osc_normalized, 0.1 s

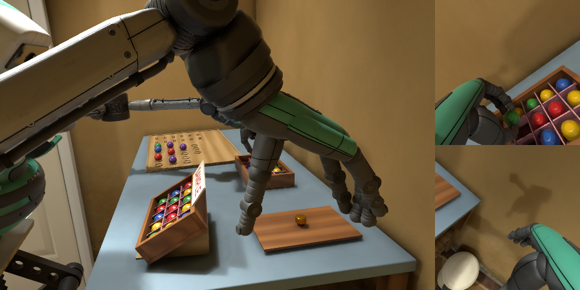R 520 -377 216, 0 0 -100, 100 0 0, 96, tips 15 -12 123, 21 106 124, 4 106 125, -13 107 122, -28 104 102. L 715 266 76, 23 -3 -97, -97 9 -24, 22, tips 15 -29 124, 24 -65 125, 6 -66 126, -10 -42 58, -22 -41 53. Base. Camera 379 -637 377, 21 94 -28, 97 -23 -5

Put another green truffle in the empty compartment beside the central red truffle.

[0.000, 0.000, 0.000, 0.000, 0.000, 0.000, -1.00, 0.000, 0.000, 0.000, 0.000, 0.000, 0.000, 0.000, 0.000, 0.000, 0.000, 0.000, 0.000, 0.000, 0.000, 0.000, 0.000, 0.002, -0.003, 0.003, 0.003, -0.001, 0.85, 0.000, 0.000, 0.000, 0.000, 0.000, 0.000, 0.000, 0.000, 0.000, 0.000, 0.000, 0.000, 0.000, 0.000, 0.000, 0.000, 0.000, 0.000]
